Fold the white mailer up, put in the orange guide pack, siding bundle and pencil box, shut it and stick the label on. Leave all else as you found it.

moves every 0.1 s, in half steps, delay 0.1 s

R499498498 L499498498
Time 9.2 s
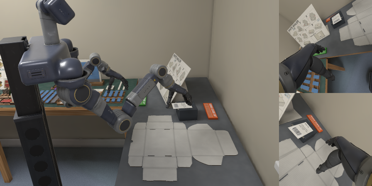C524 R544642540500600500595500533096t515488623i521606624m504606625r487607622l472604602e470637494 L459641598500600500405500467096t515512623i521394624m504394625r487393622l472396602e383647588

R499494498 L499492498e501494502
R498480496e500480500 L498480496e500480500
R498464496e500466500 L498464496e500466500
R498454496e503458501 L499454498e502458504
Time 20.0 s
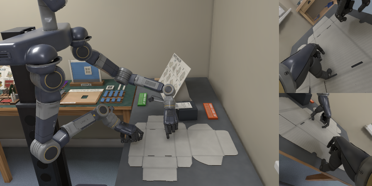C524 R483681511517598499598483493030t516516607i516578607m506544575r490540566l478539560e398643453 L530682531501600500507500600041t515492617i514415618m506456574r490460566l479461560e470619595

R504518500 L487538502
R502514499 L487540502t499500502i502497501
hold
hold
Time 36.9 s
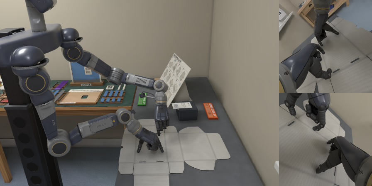C524 R504681495500600501600500494072t512488623i515606624m506544575r490540566l478539560e406645466 L517673525500600498506502600041t515492617i515414619m506457575r490460566l479461560e459617594

R481458498498498492500t498501500i501499500 L493506481
R471458505498498490500t503507502i500489502 L492516479
R459468506498500492500t505511501i500483498 L495534480
R455474508500500491500t504512501i500485495 L498546486
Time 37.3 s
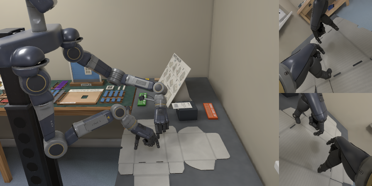C524 R498673495506600499600494494058t513496625i515594625m506544575r490540566l478539560e401645463 L517677521500600499506501600041t515492617i515414619m506457575r490460566l479461560e459619591

R454480506499500489500t502509497i500487486 L497542493
R452484507499500489500t501509492i501490485 L499530498
R451492508500500487500t501512484i500496493 L498528501
R451504508500500487500t501510487 L496536500
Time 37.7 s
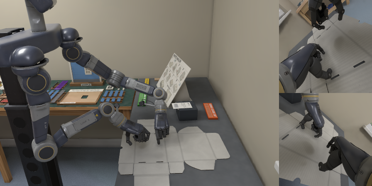C524 R489669496514599499599486494038t516508619i516578609m506544575r490540566l478539560e394645459 L517682520500600499505501600041t516492617i515414619m506457575r490460567l479461560e459620588

R453516504498500487500t500509500i502492496m500500498r500500498l501500498 L496540500t498500501
R458522505498500487500t499499500i500498497m500500499r500500499l501500500 L497542499
R458524505498500487500t499502498i500498500l501500500
R458522505500500487500t500499494i499504501m500500501r500500501l500500501 L496542502i499500500
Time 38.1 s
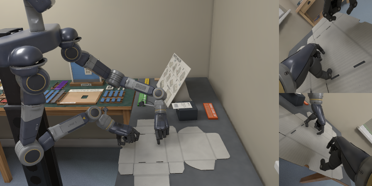C524 R477673498526597498596474495028t516516611i516576608m506544574r490540565l479539559e381641448 L517682520501600500505500600042t516492616i516414618m506457575r490460567l479461560e459620588

R461522505500500487500 Lt497500502
R467520505499500489500 Li499500501
R481514502499500494500
R496506500 Lt497499502
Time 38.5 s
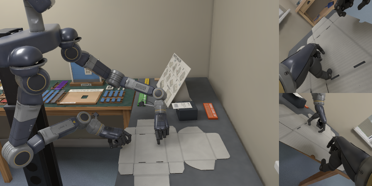C524 R470676499534594498594466495030t516516607i516578608m506544574r490540566l479539560e375639443 L517682520501600500505500600042t516493616i515415617m506457575r490460567l479461560e459620588

R502502499500500500500 Lt496498502
R504502500
hold
Li499499502
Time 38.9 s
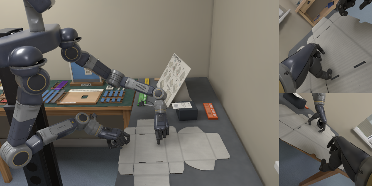C524 R469676499535594498594465495030t516516607i516578608m506544574r490540566l479539560e375638442 L517682520501600500505500600042t516493617i515416618m506457575r490460567l479461560e459620588

hold
Lt495497503
Lt495496502
Li499498501
Lt495495502i499497501
hold
R509502500
R513504498 Lt495495501
Li500497501
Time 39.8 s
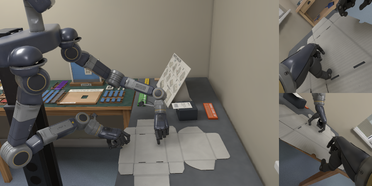C524 R470676499535594498594465495030t516516607i516578608m506544574r490540566l479539560e375638442 L516682520501600500505500600042t515493617i515415618m506457575r490460567l479461560e459620588

Lt495495501
R506502499 Lt495495501
hold
R506504499
R508520498500498500500 L498540501t495495501
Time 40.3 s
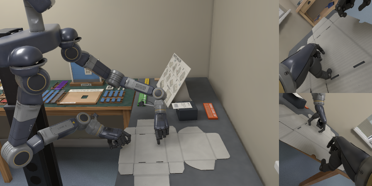C524 R470676499535594498594465495030t516516607i516578608m506544574r490540566l479539560e375639443 L517682520501600500505500600041t516492617i515414618m506457575r490460567l479461560e459620588

R510538498500496500500
R514544498501494502500 L498538501
R517538499 Lt494495501
R519520498501498502500
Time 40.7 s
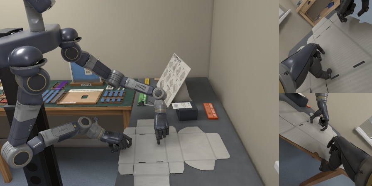C524 R471683499535594499594465497030t516516607i516578608m506544574r490540566l479539560e375639443 L517682520501600500505500600041t515492617i515414618m506457575r490460567l479461560e459620588

R519502498499498503500
R517488499499500507500 Lt494494501
R517476499501500511500
R521468499501500517500t500501499
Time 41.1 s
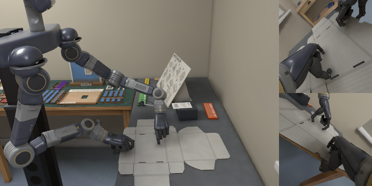C524 R474683499531595499595469498031t516515608i516578608m506544574r490540566l479539560e377640445 L517682520501600499505501600041t515491617i514414618m506457575r490460567l479461560e459620588

R529464500501500521500t500502499
R538462502501500521500t500503498 Li501499501
R546462503500500520500 L496538500i502500501
R550464503501502517500
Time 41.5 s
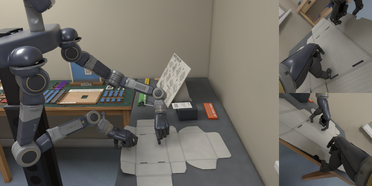C524 R478676498516599499599484498032t514514608i516578608m506544574r490540566l479539560e385643452 L517682520502600499504501600041t512490617i513413618m506457575r490460567l479461560e459620588

R554468501502504513500t503505497 Lt499496502i503501501
R559478499502508508500t504505498 Lt500496502i503502501
R562488499502510504500 Lt502496502
R564504499500512500500t505504498 Lt504496502
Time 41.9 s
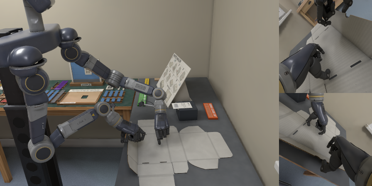C524 R487669498508600500600492495029t513517607i516578608m506544574r490540566l479539560e396645460 L517682520502600499504501600041t509491617i514413618m506457575r490460567l479461560e459620588

R563516497500512500500t505502499 Lt505496502i503503501
R556520496500510500500t503500499 Lt505496502i502503501
R547524496500508500500 Lt506496502
R540530496499506498500t500499500 Li501504501
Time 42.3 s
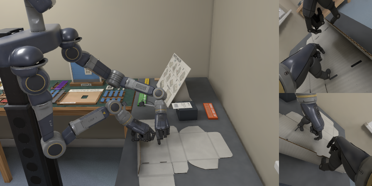C524 R499671498507600499599493488027t518519606i516578608m506544574r490540566l479539560e404645465 L518682520502600499505501600041t511491617i516413618m506457575r490460567l479461560e459620588

R532532498499506498500t499498500 Lt507496502
R523532498t499497500 Li500505501
R516530497t499497500 Lt508496502
R509526496
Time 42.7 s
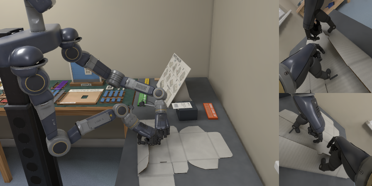C524 R505676498508600499598491485029t517517606i516578608m506544574r490540566l479539560e407644467 L518682520502600499505501600041t511491617i516413618m506457575r490460567l479461560e459620588

Rt499498500 Lt509496501i500506500
R506524495 Lt510496501
Rt499498500 Lt511496501
Rt500498500 Lt512497501
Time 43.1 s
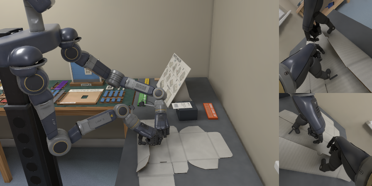C524 R505676498508600499598492484029t516516607i516578608m506544574r490540566l479539560e408644467 L517682520503600499506501600041t511491617i515414618m506457575r490460567l479461560e459620587

hold
Lt513497501i501506501
Rt500498500 Lt513497501i500506501
Lt514497501
hold
Li500505500
Lt515497500
hold
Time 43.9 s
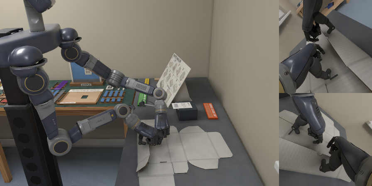C524 R506676498508600499598492484030t516516607i516578608m506544574r490540566l479539560e408644467 L518682520503600499506501600040t513491617i515415618m506457575r490460567l479461560e459620587

hold
hold
Lt510498501
Rt501499500
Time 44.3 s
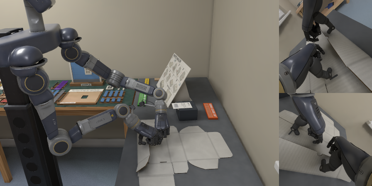C524 R506676498508600499598492484030t516516607i516578608m506544574r490540566l479539560e408644467 L517682520502600499506501600039t519490616i515416618m506457575r490460567l479461560e459620587

Lt506499501
Li501503501
Lt504498501
Rt501500500 Lt502498502
Lt501498502i501502501
Rt501500500 Lt501498502
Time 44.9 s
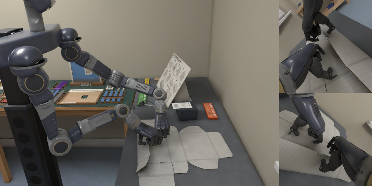C524 R506676498508600499598492484030t516516607i516578608m506544574r490540566l479539560e408644467 L517682520501600498505502600039t519490615i514416618m506457575r490460567l479461560e459620587

Rt500499500 Lt500498502
Lt499498502i502501502
hold
Lt499497502i503501502
Lt498498502
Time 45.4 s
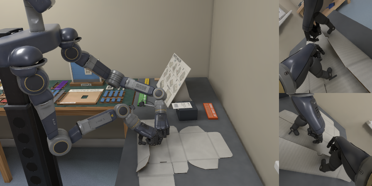C524 R506676498508600499598492484030t516516607i516578608m506544574r490540566l479539560e408644467 L517682520501600498505502600038t518489615i514416618m506457575r490460567l479461560e459620587

Lt497498502
Li503501501
Rt500500501 Lt497498501
Lt496498501i502500501
hold
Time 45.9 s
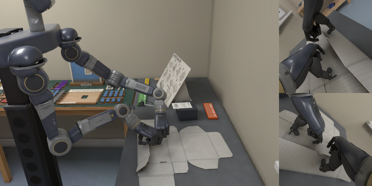C524 R505676498508600499598492484030t516516607i516578608m506544574r490540566l479539560e408644467 L517682520501600498505502600039t516489615i515415618m506457575r490460567l479461560e459620588

hold
Lt496498502
hold
Rt500499501
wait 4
Rt500498501 Li501499501
hold
Li501499502
Rt501500500 Lt496498501
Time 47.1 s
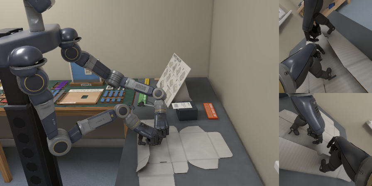C524 R505676498508600499598492484031t515514607i516578608m506544574r490540566l479539560e408644467 L517682520501600498505502600039t516489615i516415618m506457575r490460567l479461560e459620588

Li500499502
hold
Rt501501500
hold
Rt501501500
Rt501501500
Rt501502499
R506522495 Li501498501
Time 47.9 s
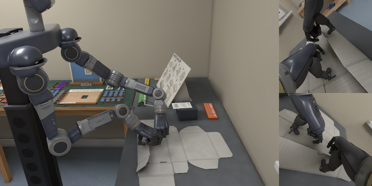C524 R505676498508600499598492484031t516515607i516578608m506544574r490540566l479539560e408644467 L516682520501600497505503600039t515489615i515415618m506457575r490460567l479461560e458620588

hold
R506520495500500500500
Rt501501500
R496504495
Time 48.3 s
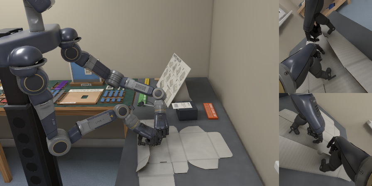C524 R505676498508600499599492485030t516516607i516578608m506544574r490540566l479539560e407644467 L516682520501600497505503600038t515489615i515415618m506457575r490460567l479461560e458620588

R479486497500498500500
R456472501499492498500 Li501498502
R437466503499488498500
R428468503500486500500 Li500498502
